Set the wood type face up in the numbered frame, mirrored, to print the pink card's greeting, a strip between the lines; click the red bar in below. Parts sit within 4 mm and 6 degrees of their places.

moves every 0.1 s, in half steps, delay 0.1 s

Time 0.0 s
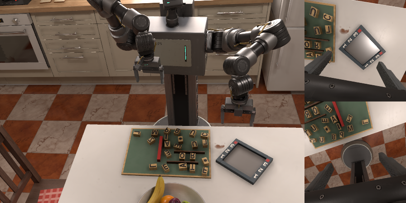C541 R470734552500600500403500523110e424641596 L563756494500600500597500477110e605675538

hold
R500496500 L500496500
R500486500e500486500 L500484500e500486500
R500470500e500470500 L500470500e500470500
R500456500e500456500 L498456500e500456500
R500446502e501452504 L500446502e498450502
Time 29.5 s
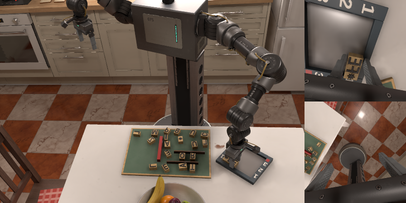C541 R396702598500600500435500576110e374626658 L561802476500600500430500429041e597696509

L491470509500520500500
L486478516500534500500e502482500
L477484526500552500500e500488498
L468488533500568500500e498496498
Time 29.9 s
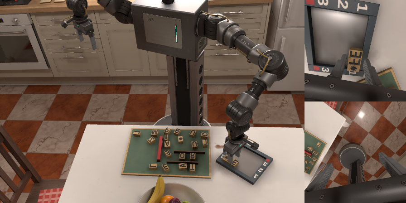C541 R396702598500600500435500576110e374626658 L558797478500600500418500442041e598693510

L463490540500580500500
L460490544500590500500
L458492547500596500500
L457494549500598500500
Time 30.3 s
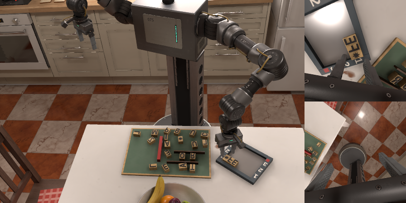C541 R396702598500600500435500576110e374626658 L551795487500600500400500496041e596692509

L456496547502598500500
Re500498500 L456498547502598500500e476504489
L456502547502596500500
L458506547500596500500
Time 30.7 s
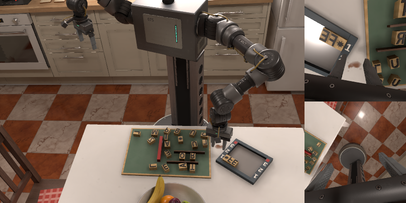C541 R396702598500600500435500576110e374625658 L542794496501600500420500560041e591692507

L458508547500594502500
L460508544500590502500
L465508537500578500500
L472510530500564500500
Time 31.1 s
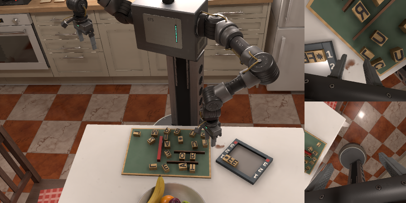C541 R396702598500600500435500576110e374625658 L534796505500600500472500596041e584693504

L481512523502546500500e475502492
L490512514502528500500
L495508507500514500500
hold
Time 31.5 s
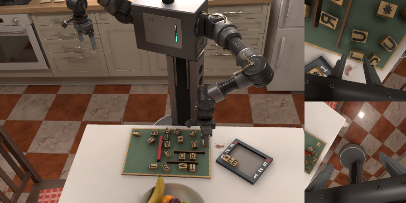C541 R396702598500600500435500576110e374625658 L531798509500600500501500600041e580694503

hold
hold
L498514500
L498528500
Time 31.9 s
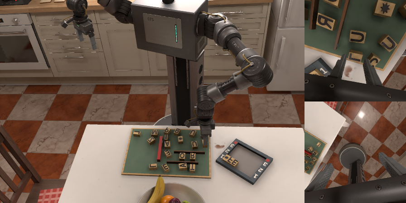C541 R396702598500600500435500576110e374625658 L530799509500600500502500600041e580695503

L500530500
L500520500
L500510500
hold
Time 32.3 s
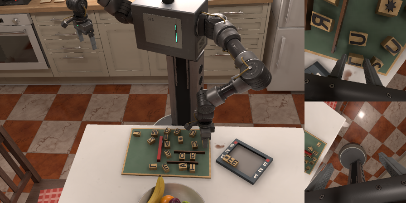C541 R396702598500600500435500576110e374625658 L530804509500600500502500600041e579698503

hold
hold
L500500500500500500490
hold
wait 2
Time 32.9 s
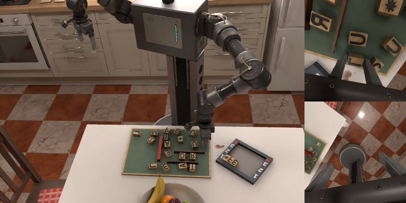C541 R396702598500600500435500576110e374625658 L530804509500600500502500600035e579698503

L500498500
L500490500500500500494
L500480500
L500470500
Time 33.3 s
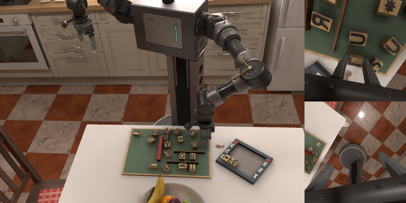C541 R396702598500600500435500576110e374625658 L530802509500600500502500600035e580697503

L500464500
L504464497500496500500
L507468493500488500500
L514476486500472500500
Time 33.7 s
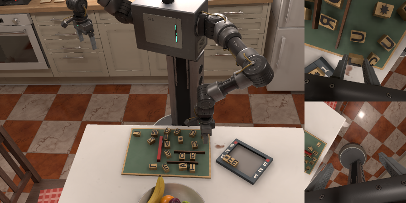C541 R396702598500600500435500576110e374625658 L531795509500600500499500600035e582693503

L523484476500458500500
Re500502500 L532490467500440500500e532490511
L539492460500426500500e534488513
L545492451500412500500
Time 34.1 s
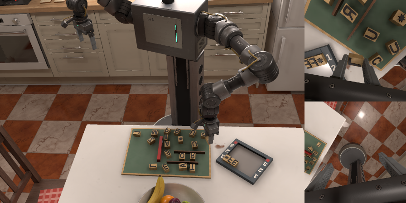C541 R396702598500600500435500576110e374626658 L537792503500600500460500592035e588691505

L547494449500406500500
L551496446500402500500
L551500448500404498500
L551502446500402498500
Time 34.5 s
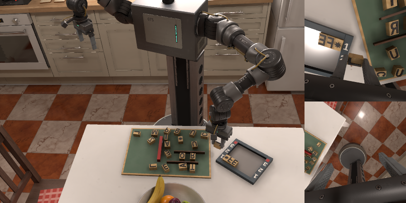C541 R396702598500600500435500576110e374626658 L547792492500600501412500548035e596692509

L549504446498404500500
L549506448498402500500e521506507
L549510448500404500500e511504506
L547510449500408498500
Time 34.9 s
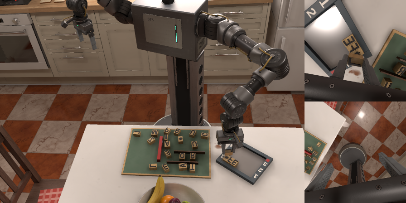C541 R396702598500600500435500576110e374626658 L556793481500600500402500482035e600693511

L544512455500416498500
L537514462498430498500
L528514470498444500500
L517512481498464500500
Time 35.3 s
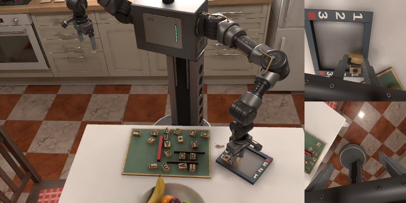C541 R396702598500600500435500576110e374625658 L564796473500600500423500436035e600696511

L511510490500480500500
L506506497500492500500
L502502498500496500500
hold
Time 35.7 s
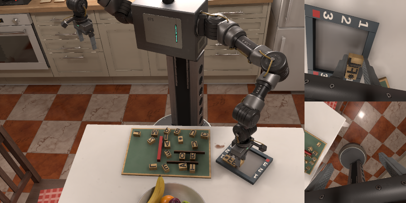C541 R396702598500600500435500576110e374625658 L565797472500600500430500429035e600697511

hold
hold
L500512500
L500524500
L498530502
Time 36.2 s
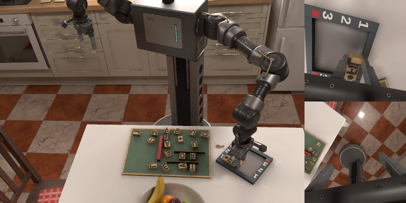C541 R396702598500600500435500576110e374625658 L565799472500600500430500429035e600698511

L498526500
L496520501
L496516501
L496510503
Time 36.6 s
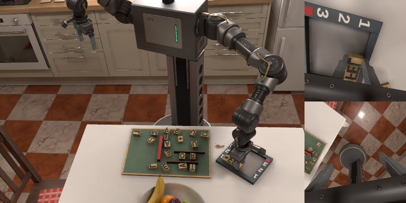C541 R396702598500600500435500576110e374625658 L565804472500600500430500429035e598700510

L496506501
hold
hold
L502500500
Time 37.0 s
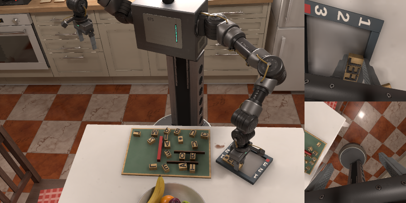C541 R396702598500600500435500576110e374625658 L564804472500600500430500429035e598701510

hold
hold
L500500500
L500500500500500500510
L500500500500500500506
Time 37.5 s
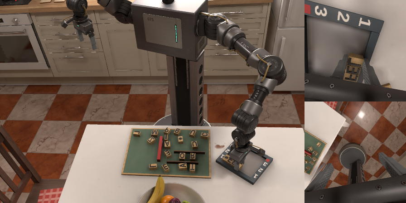C541 R396702598500600500435500576110e374625658 L565804472500600500430500429035e598701510

hold
hold
hold
L498490500
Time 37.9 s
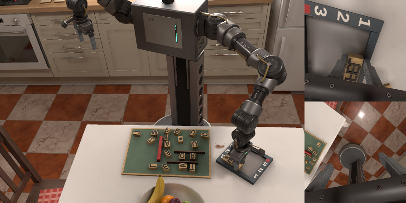C541 R396702598500600500435500576110e374625658 L565805472500600500430500429041e598701510

L498478500
L492470503500502500500
L487468508500504500500
L473472520500508500500
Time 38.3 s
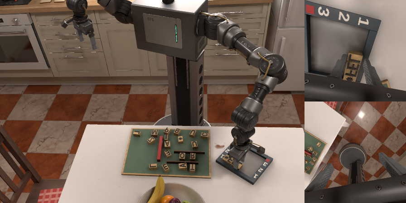C541 R396702598500600500435500576110e374625658 L563800473500600500429500430041e599698510

L456480531500514500500
L434486546500522500500
L415488557500528500500
L399488569502532500500e452494477
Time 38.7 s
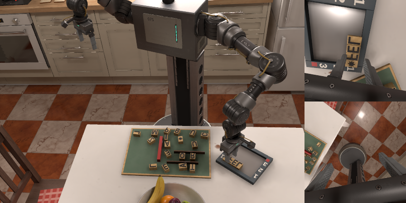C541 R396702598500600500435500576110e374625658 L551796481500600499420500440041e597697509

L390490577502534500500e435494471
L386492577500536500500
L386496579500538500500
L386498579502538500500
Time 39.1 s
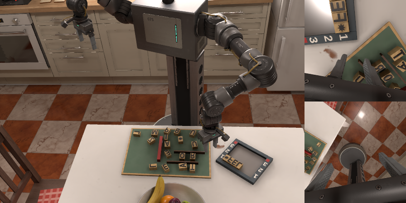C541 R396702598500600500435500576110e374625658 L529794496500600499408500462041e582697503

L385500582502538500500
L383502582502538500500e382508481
L384504580500536500500e373506488
L390506575500534502500e372510498
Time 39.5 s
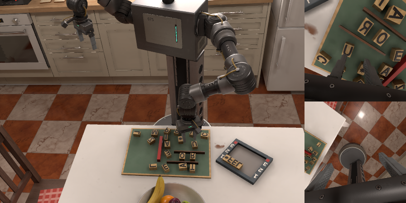C541 R396702598500600500435500576110e374625658 L506795513501600500401501487041e558699500

L397510572500532502500e383512505
L414510561500528500500
L430512549500524500500
L452510533500516500500
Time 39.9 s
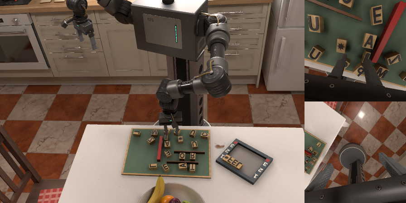C541 R396702598500600500435500576110e374626658 L488797525501600500400501507041e536701502

L471510520502510502500
L487506510
hold
hold
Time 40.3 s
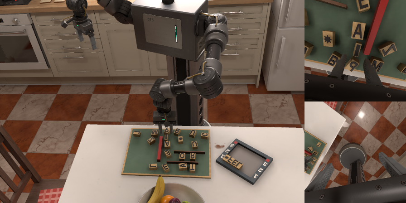C541 R396702598500600500435500576110e374626658 L484798528500600501401500512041e532703503

L500500500
hold
L500500500500500500483
L500500500
hold
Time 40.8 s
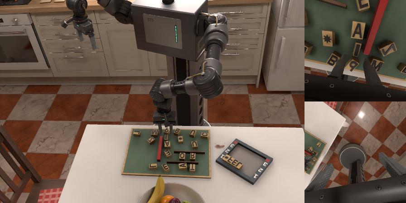C541 R396702598500600500435500576110e374626658 L484798528500600501401500512027e532703503

hold
hold
L500504498
L500508498
L500518498
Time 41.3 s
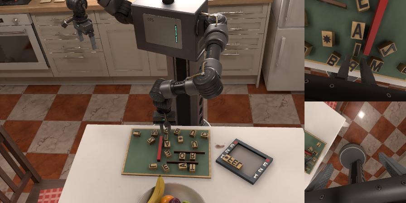C541 R396702598500600500435500576110e374626658 L484799528500600501401500512024e532704503

L500524500
L500524500
L500516500
L500508500
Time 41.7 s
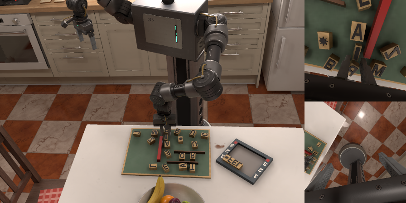C541 R396702598500600500435500576110e374626658 L484803528500600501401500512024e532707503

hold
hold
L500500500498500500485
hold
hold
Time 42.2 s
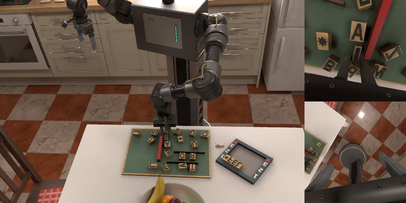C541 R396702598500600500435500576110e374626658 L484804528500600500401500512014e532707503

hold
hold
L502500500500500500495
L502496500500500500504
L500488500
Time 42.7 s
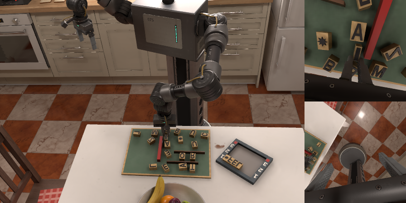C541 R396702598500600500435500576110e374626658 L484804528500600500401500512013e532707503

L500478500
L500470502
L502464500
L507464495502502500500
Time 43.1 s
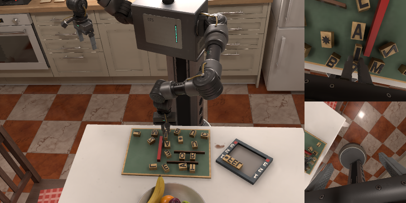C541 R396702598500600500435500576110e374626658 L484798528500600500401500512013e532703503

L517470489502504500500
L535480479500508500500
L554486466500512500500
L576490453500516500500e583478488
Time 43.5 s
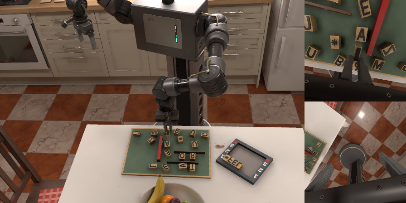C541 R396702598500600500435500576110e374626658 L490793524500600500401500517013e540699501

L591492442500518498500
L604492434500520500500
L611496431500522500500
L613496431500524500500
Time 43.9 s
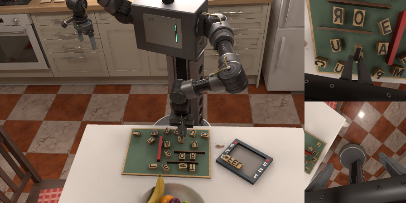C541 R396702598500600500435500576110e374626658 L510792511500600500405500530013e563696500

L611498429500524500500
L613500429500524498500e602482523
L613502429500524498500
L611504429498524500500
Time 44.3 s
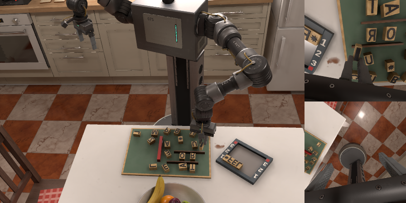C541 R396702598500600500435500576110e374625658 L533792497501600501411500546013e584693504

L611506429498522500500
L613508429500522500500
L611510429500524500500
L604512434500522500500
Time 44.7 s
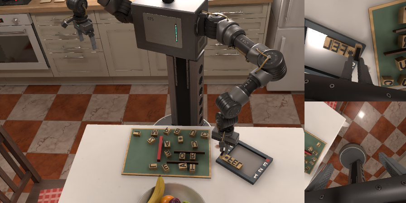C541 R396702598500600500435500576110e374625658 L555794482500600501420499559013e599693510

L593512442498520498500
L578512452498516498500
L559512463498514500500
L537510476500508500500
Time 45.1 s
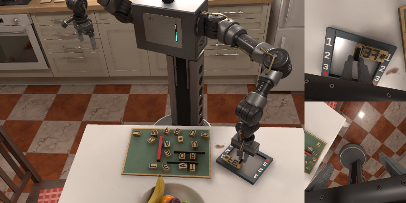C541 R396702598500600500435500576110e374625658 L571796472500600500427500569013e603694513

L520508487500504500500
L507504495
Le497492496
hold
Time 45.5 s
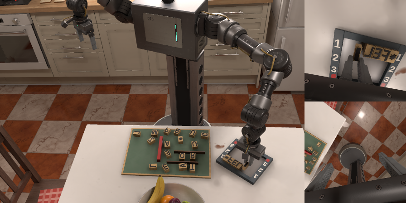C541 R396702598500600500435500576110e374625658 L574797470500600500428500570013e603694512

L500498500
hold
hold
L500508500500502500500
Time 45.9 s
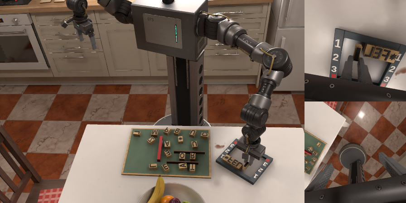C541 R396702598500600500435500576110e374625658 L574797470500600500428500570013e603694512

L500520500
L500528502
L500528500
L498522498
